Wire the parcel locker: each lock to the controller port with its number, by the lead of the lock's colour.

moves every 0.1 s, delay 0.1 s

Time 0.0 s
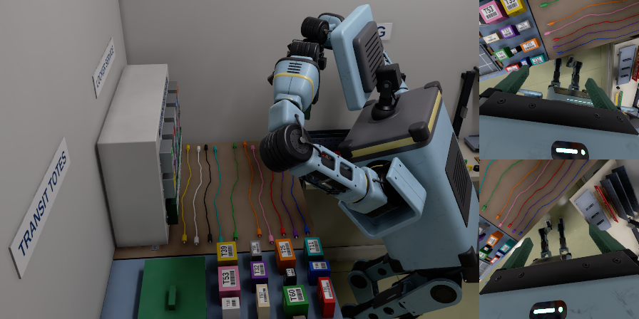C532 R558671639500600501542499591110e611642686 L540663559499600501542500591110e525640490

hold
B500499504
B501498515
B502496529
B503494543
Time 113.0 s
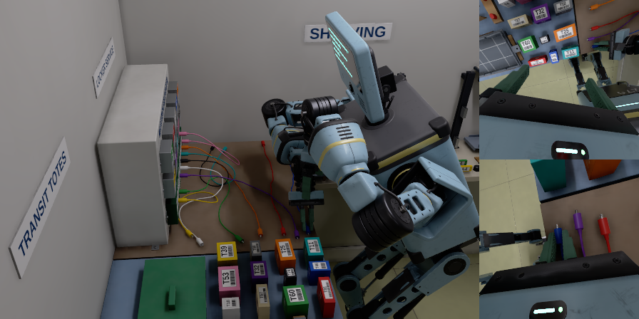C532 R554761557505582442400500491013e530706662 L545680510499600501539500592110e573658445

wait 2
R499487500500504500500e498489500
R497471503500508500500e498482502
R493464509500513500500e501481509
R486467515500516500500
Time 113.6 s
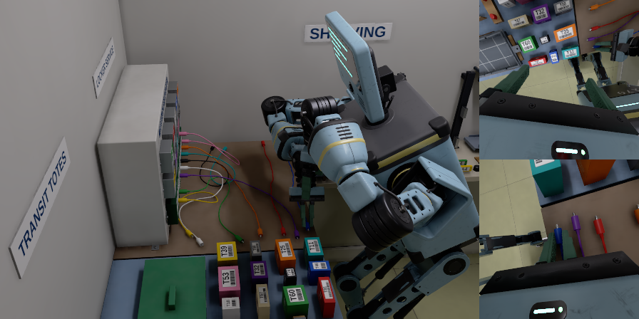C532 R553753558500582442400500500013e530700664 L545680510499600501539500592110e573658445

R474475518500518500500
R464484518500518500500
R459490517500518500500
R457492517500518500500
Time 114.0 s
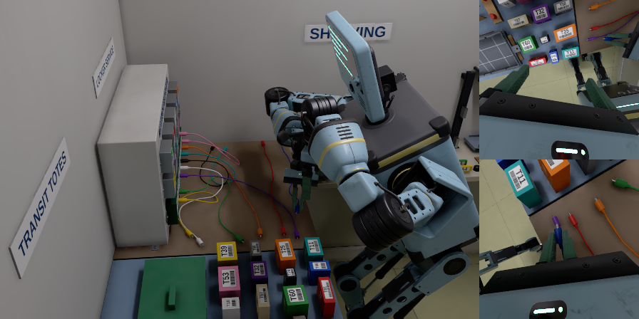C532 R540743566484582444404500527013e533695673 L545680510499600501539500592110e573658445

R457494516500518500500e506492512
R457495517500518500500
R458495517500519500500
R458495517500519500500
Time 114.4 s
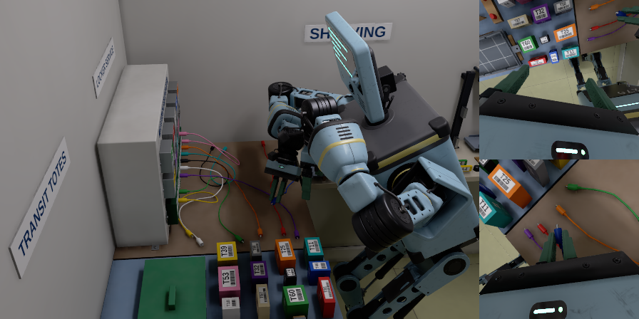C532 R521740573470582451415500552013e536693677 L545680510499600501539500592110e573658445

R458496518500518500500
R458495519500518500500e502495503
R459495520500518500500
R459496520500518500500
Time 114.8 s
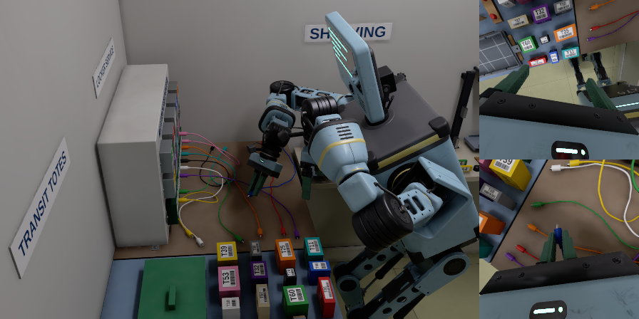C532 R502738581458582461433501574013e537691679 L545680510499600501539500592110e573658445

R460497521500518500500
R461496522500518500500
R461496522500518500500e497496496
R461497522501518500500e495495492
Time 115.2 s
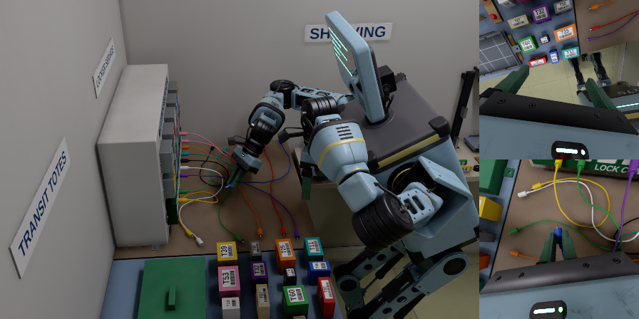C532 R485737590449582474455501589013e536691678 L545680510499600501539500592110e573658445

R461500520500518500500e494498490
R460503518500518501500
R461510512500517500500
R462513505500514500500
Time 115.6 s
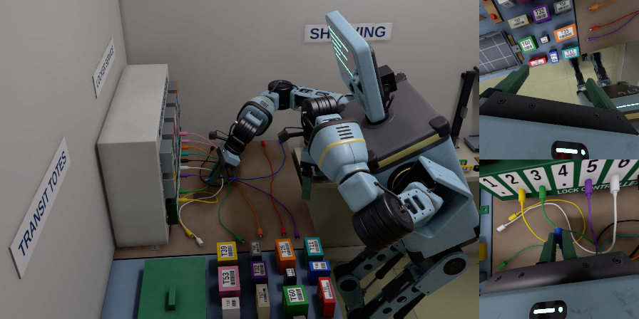C532 R467737598444582489481501598013e533691672 L545680510499600501539500592110e573658445

R468512500500508500500
R475506498
R486502499500500501500
hold
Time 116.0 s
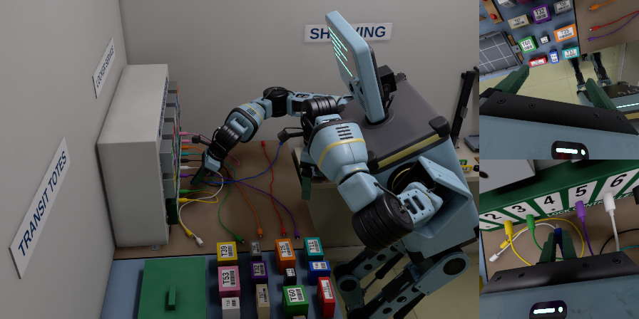C532 R454741598443582495492501600013e529694664 L545680510499600501539500592110e573658445

hold
hold
hold
R495500499
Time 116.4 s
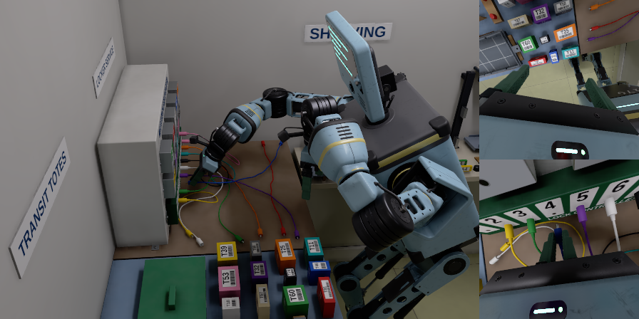C532 R454741599443582495491501600013e529694665 L545680510499600501539500592110e573658445

R489500498e496496492
R488500497
R490499498
R491499499
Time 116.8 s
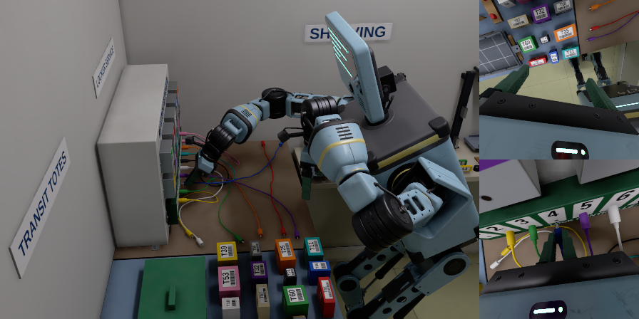C532 R449741598443582495492501600013e528693661 L545680510499600501539500592110e573658445

R491500499
R492500500500500501500
R490500499500500503500
R489500499
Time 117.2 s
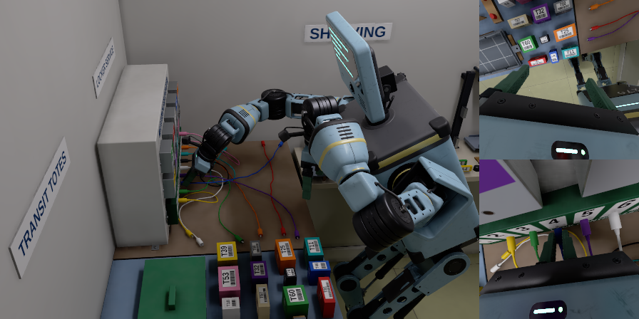C532 R447742598443582495492500600013e527693659 L546680511499600501539500592110e573658445

R488500499499500504500
R489500499
hold
hold
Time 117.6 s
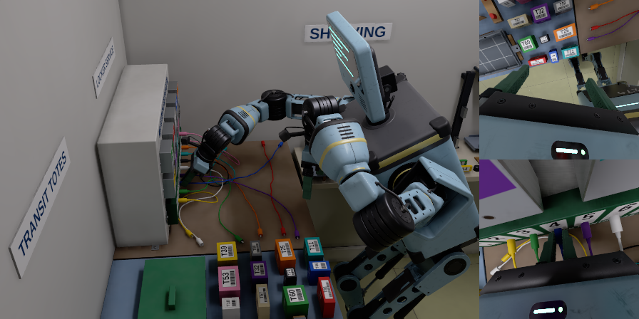C532 R446742598442581495492500600013e527694659 L546680511499600501539500592110e573658445

hold
R496499499500500501500
R501499500500500499500
R502499500
hold
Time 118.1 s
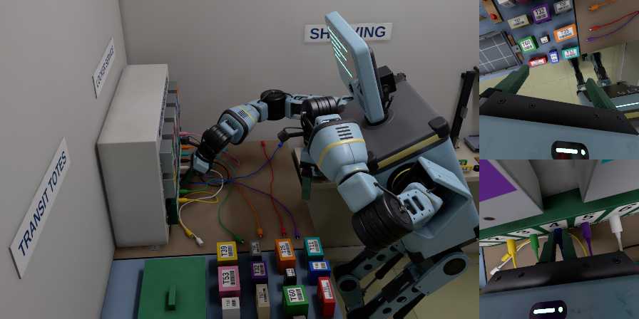C532 R446742598442582495492500600013e527693659 L545680510499600501539500592110e573658445

hold
R501499499500500499519
hold
hold
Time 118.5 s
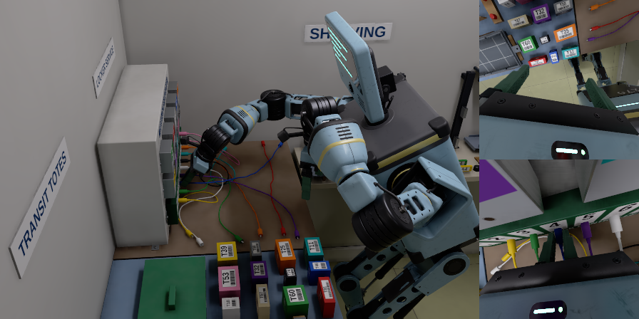C532 R446741597443582495492500600030e527693659 L545680510499600501539500592110e573658445

hold
R504493501500501500500
R510480503500503500500
R515470510500508500500
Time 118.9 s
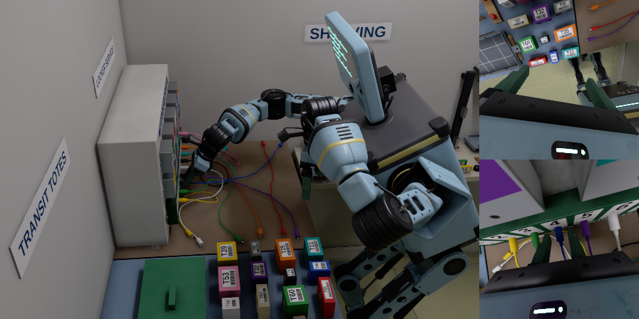C532 R448737598443582496494500600032e528692661 L545680510499600501539500592110e573658445

R518469521500514500500e505481513
R517472528500518500500
R516475533500519500500
R516477535500519499500
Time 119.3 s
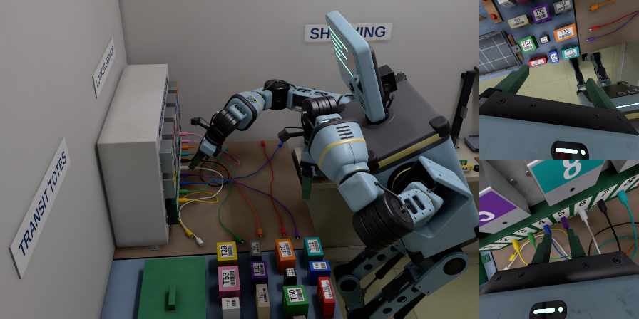C532 R456725609443582510518501598032e531685667 L545680510499600501539500592110e573658445

R515477535500520499500
R516480537500520499500e509488515
R515483539501519500500e510490516
R515487540501519500500e509493514
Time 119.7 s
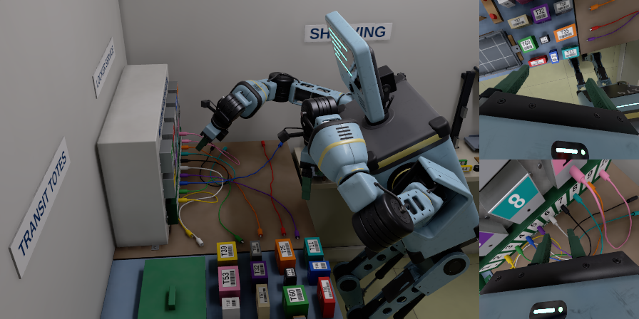C532 R463716626449582526547501588032e534680674 L545680510499600501539500592110e573658445

R514491541500519499500e510494515
R514497542500519499500
R513501543500519500500
R512505543500520500500
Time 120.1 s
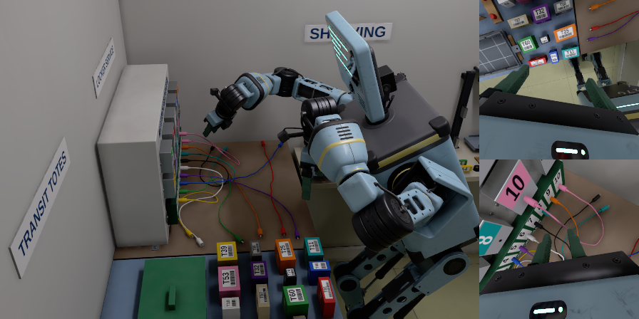C532 R469713644459582540570501571032e539679682 L545680510499600501539500592110e573658445

R512510543500520499500
R510514540501519499500
R510517540501519500500e510506512
R509521537500519500500e508506510
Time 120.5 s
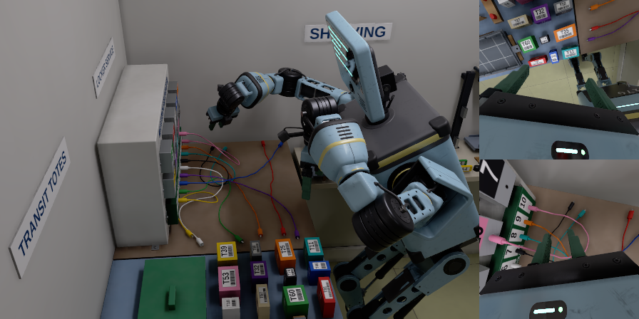C532 R473719663473582551588500548032e544683688 L545680510499600501539500592110e573657445

R508525534500519500500e505510507
R507532528500519499500e503513504
R505534521500519500500
R504538516500519500500
